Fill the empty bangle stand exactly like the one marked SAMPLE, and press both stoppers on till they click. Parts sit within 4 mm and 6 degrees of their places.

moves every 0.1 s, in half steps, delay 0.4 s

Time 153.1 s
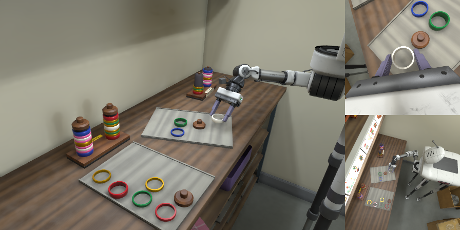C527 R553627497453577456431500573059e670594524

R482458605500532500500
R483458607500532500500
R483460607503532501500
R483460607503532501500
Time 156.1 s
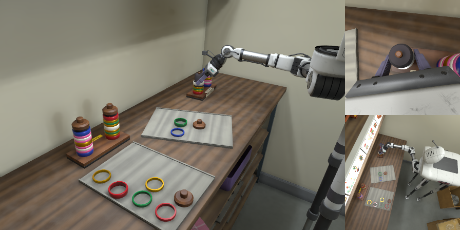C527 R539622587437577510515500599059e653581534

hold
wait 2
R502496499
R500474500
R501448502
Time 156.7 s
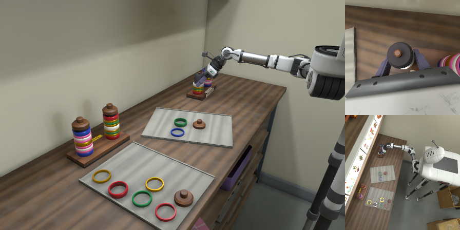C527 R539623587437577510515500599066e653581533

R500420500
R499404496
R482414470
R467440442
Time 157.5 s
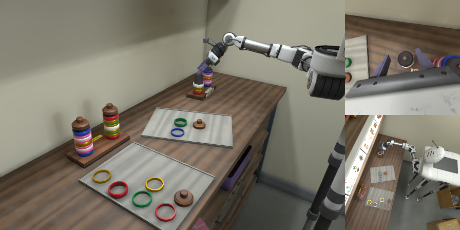C527 R538603584437577510516500599069e653571535

R448518404498498501500
R448514404
R448516404
R447516407
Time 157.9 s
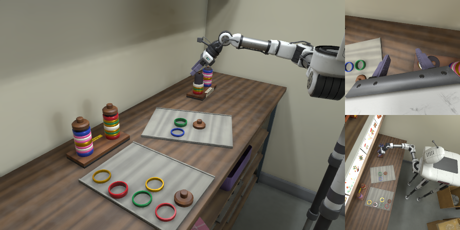C527 R526601563437577510515500599069e650567536

R447516407
R449516406500498500500
R448516404
R448516404
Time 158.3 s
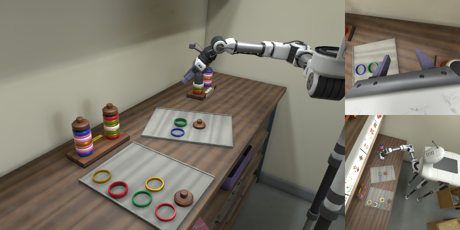C527 R516604545436577509515500599069e644566537

R449516406
R449516406
R447516407
R447516405500498500500
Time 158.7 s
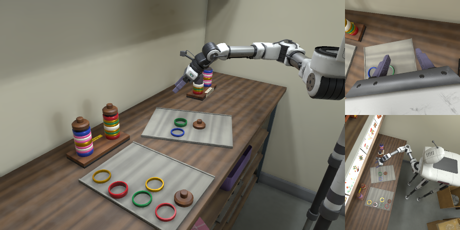C527 R503608522436577509514500599069e627565538

R449516406
R449516406
R449516406
R448516404
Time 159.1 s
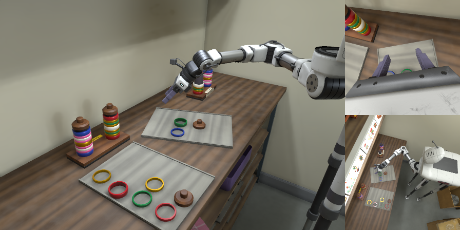C527 R492612502436577509514500599069e609567535

R449516406
R449516406502498499500
R447516405
R447516405
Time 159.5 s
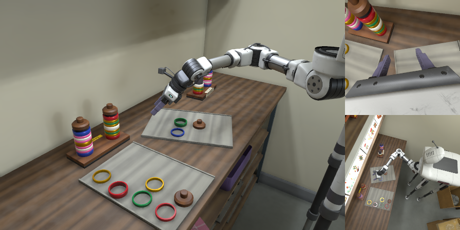C527 R481615481436577508513500599069e590569528

R449516406
R449516406501498502500e431508430
R449516406e432506423
R449516406e437508419
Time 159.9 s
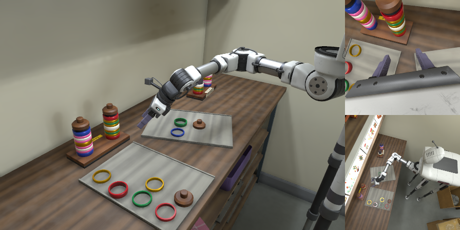C527 R471618463437577508512500599069e576571519

R449518406e442510415
R447516405e446506409
R450514408
R452512413
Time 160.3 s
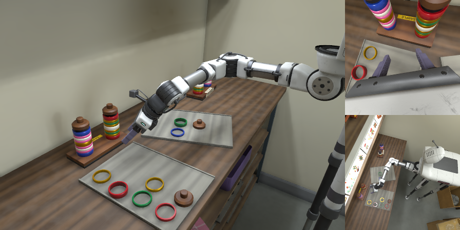C527 R460621443436577508512500599069e560572504

R462510433
R475506456
R488502479
hold
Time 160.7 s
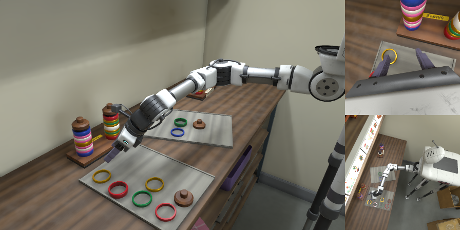C527 R449625422436577508512500599069e548574484

hold
R500500500500498500500
hold
hold
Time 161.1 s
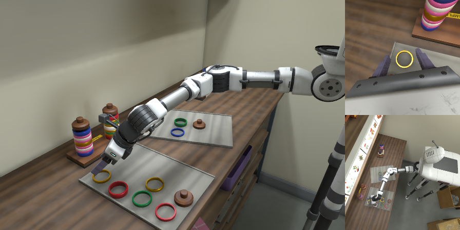C527 R443627412436577508512500599069e544575472

R500516500
R500532500
R500542500
R500542500
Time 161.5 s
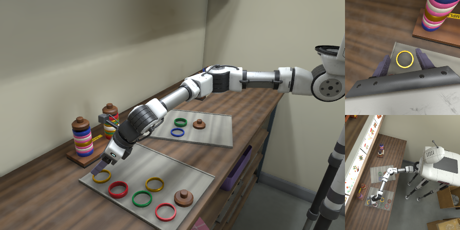C527 R443627412436577507511500599069e544575472

R502534499
R500524500
R500510500
R500504500
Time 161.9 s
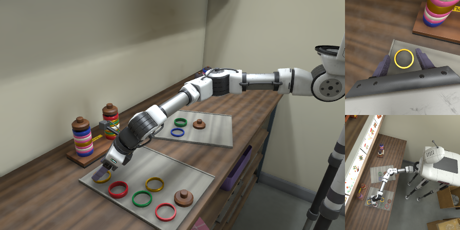C527 R443634412436577507511500599069e544578472

hold
hold
R500500500500500500486
hold
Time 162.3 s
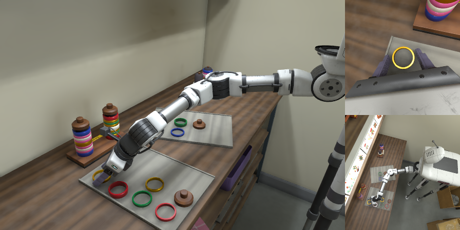C527 R443638412436577507511500599069e544581471

hold
hold
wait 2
R500496500500500500495
R500474500
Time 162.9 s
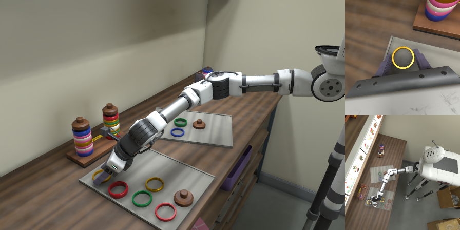C527 R443638412436577507511500599059e544581471

R502450506
R516436530
R532436556
R543452580
R549468590500502500500
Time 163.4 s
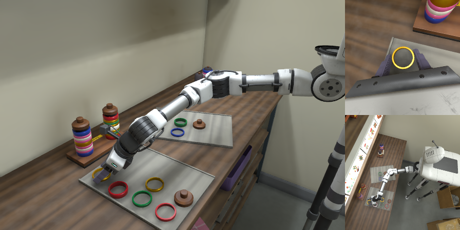C527 R443635412436577507511500599059e544580471

R552478596
R552480596
R552482596
R553482595e568484583
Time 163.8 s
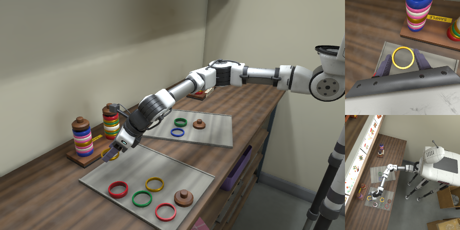C527 R452622427436576508511500599059e551573490

R553482595499502498500e570480576
R552480596
R552482596
R552480596
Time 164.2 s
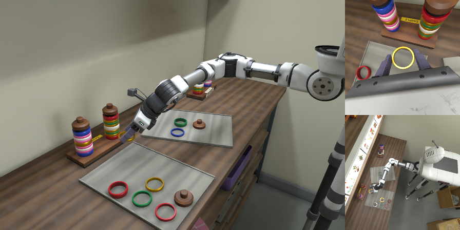C527 R463618448436576508512500599059e564571508

R553480595
R553480595
R552482596
R551480594
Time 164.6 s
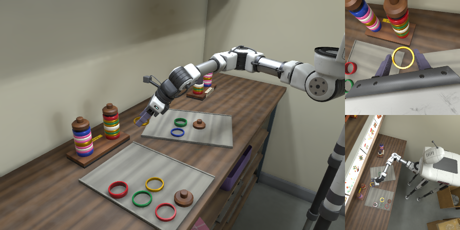C527 R473614466436576508512500599059e576569520

R551480594500502500500
R551480594
R551480594e584488519
R551480594
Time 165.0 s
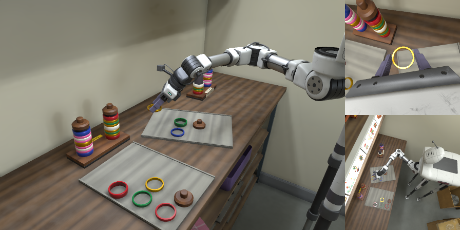C527 R485609489436576508513500599059e600567532

R551480594
R553484595498502501500
R552482596
R552482596
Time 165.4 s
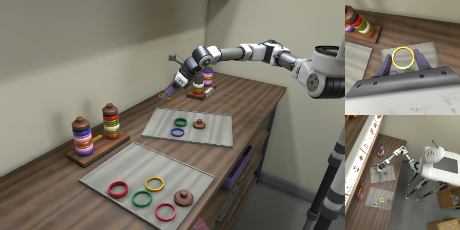C527 R496605509436576509513499599059e618565537

R551484594
R551488594
R552490596
R553494595499502498500
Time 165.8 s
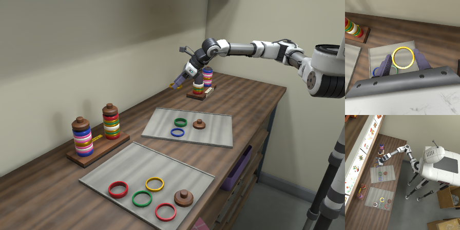C527 R508601530436576509514500599059e635565538

R553498595
R552500596
R552504596
R553506595502502499500
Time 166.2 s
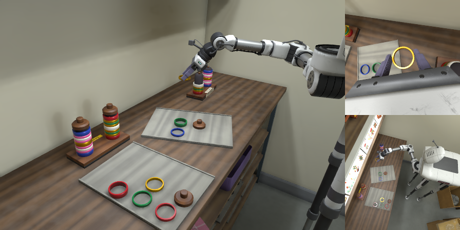C527 R519599550436577509514500599059e646567536

R551506594
R549504588
R536502567
R524502546
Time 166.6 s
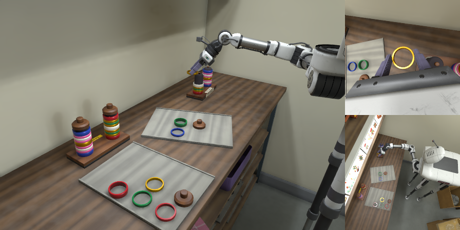C527 R530599571437577509515500599059e652569535

R511502524
hold
hold
hold
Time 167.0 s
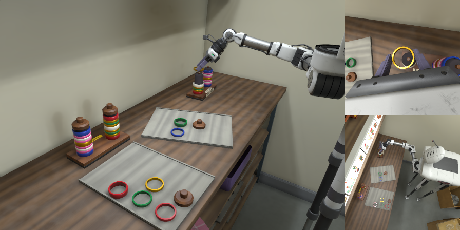C527 R538600585437577510515500599059e653571535

R500518500
R500538500
R500550500
R500554500
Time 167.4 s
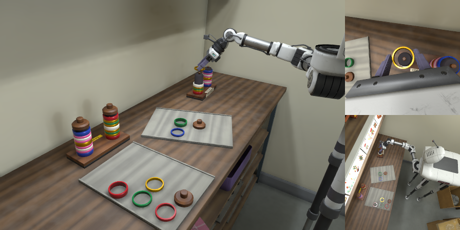C527 R539600587437577510515500599059e653571535

R501556497
R500554500
R500542500
R500530500
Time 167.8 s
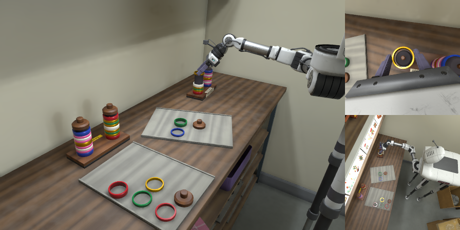C527 R539610587437577510515500599059e653576534

R502514499
hold
R500500500
hold
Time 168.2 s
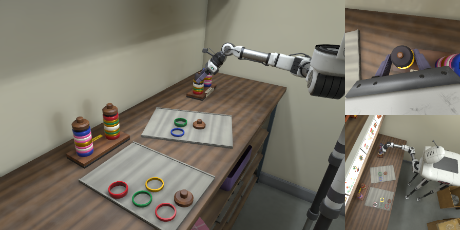C527 R539619587437577510516500599059e653581533

R500500500500500500510
hold
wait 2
R500496500
R500474500
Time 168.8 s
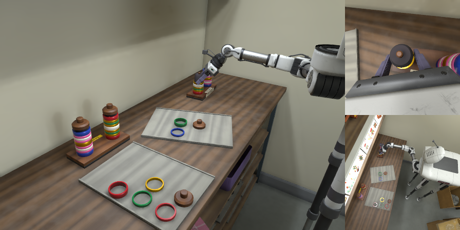C527 R539620587437577510516500599059e653581533

R500446500
R499418496
R494408485
R484430453500496500500
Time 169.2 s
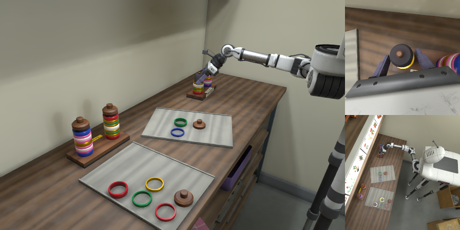C527 R539619587437577510516500599069e653580533

R474464416498494501500
R468492399498494501500
R466508395500494500500
R468514394500492500500e500506500
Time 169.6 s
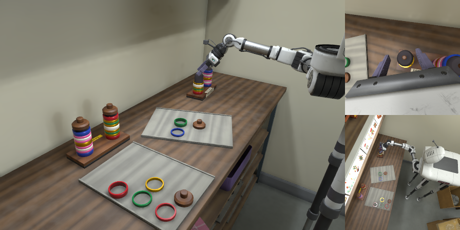C527 R538602584437577510515499599069e654571534

R468516393500492500500e498512501
R468516393500492500500e486506503
R466514393498492501500e481496505
R468516394498492501500e479498506
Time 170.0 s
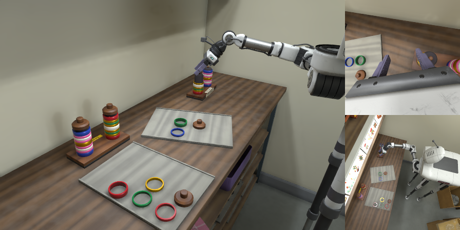C527 R532600565436577508512500599069e655570534

R468518394500494500500
R466514395500494500500
R468516394500492500500
R468516394500492500500
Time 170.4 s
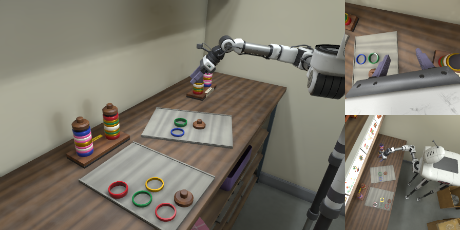C527 R525604540436577503505500600069e652571535

R468516394500492500500
R468516394500494500500
R468516394500494500500
R468514393500492500500
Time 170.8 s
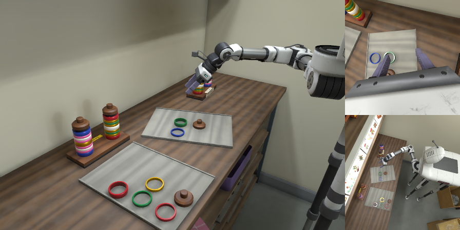C527 R518607517436577500500500600069e642570537

R468514394500492500500
R468516394498494501500
R468516394500494500500
R468516394500492500500
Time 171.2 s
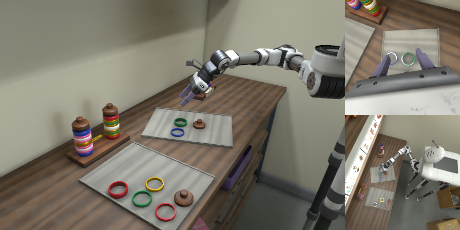C527 R511611494436577497495500600069e626571537

R468516394500492500500
R466516395500494500500e401506465
R466516395500494500500e403506460
R468514394500492500500e408508454
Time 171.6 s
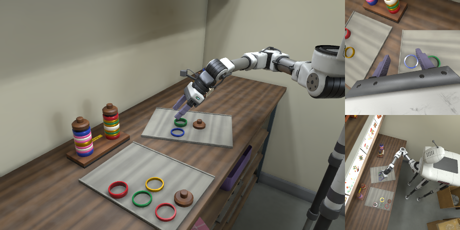C527 R505614474436577494491500600069e612573536

R468514394500492500500e408510445
R468516394500494500500e413512441
R468516394500494500500e417514435
R468516394500494500500e422510431
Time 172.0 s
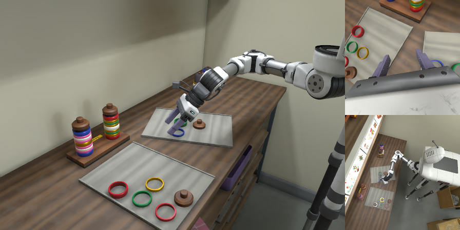C527 R497618448437577491485500599069e585576525

R468516394501492502500e426506423
R468516394501492502500
R469516396498494501500
R470514398498494501500
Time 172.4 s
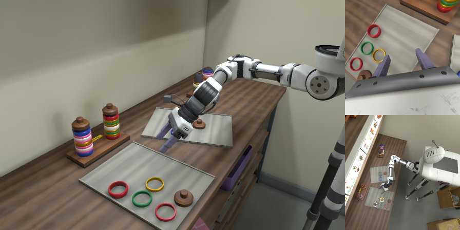C527 R491621428437577488481500598069e571578515

R472514404500494500500
R478510425500494500500
R485506450
R491502476
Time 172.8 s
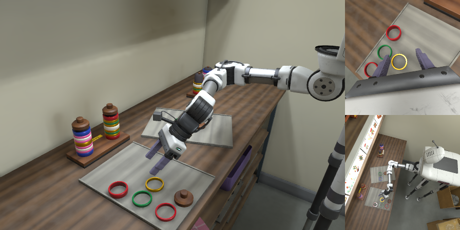C527 R484624405438577485476500597069e556579498

hold
hold
hold
R500518500
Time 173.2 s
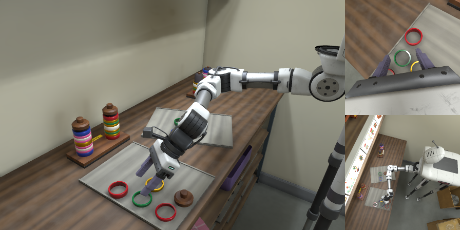C527 R479626389439577483473500596069e548581483

R499536498
R499544498
R499542498
R499534498
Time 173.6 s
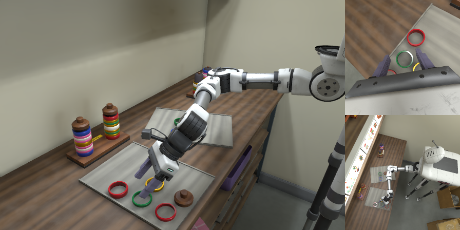C527 R478628388438577482473500596069e548582482

R500524500
R500512500
hold
hold
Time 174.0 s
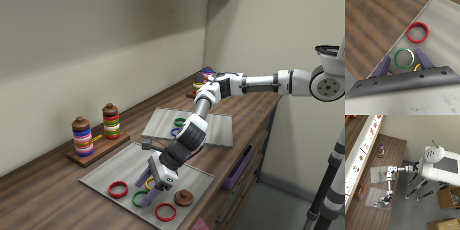C527 R478637387439577482473500596069e549586481

hold
R500500500500500500486
hold
hold
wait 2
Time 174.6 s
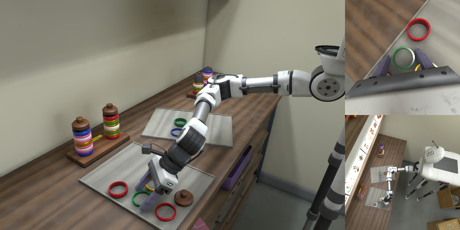C527 R478638387438577482473500596069e549587481

hold
R501486502500500500496
R501460502e496472506
R505440519
R514432553500502500500
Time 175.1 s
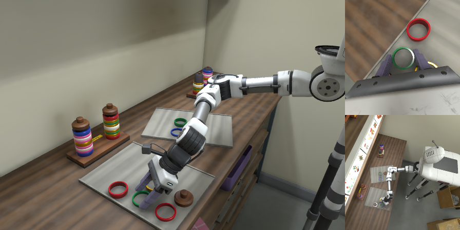C527 R478638387438577482473500596058e549587481

R523444583500504500500
R530462600500506500500
R532476606500508500500
R532480607500508500500
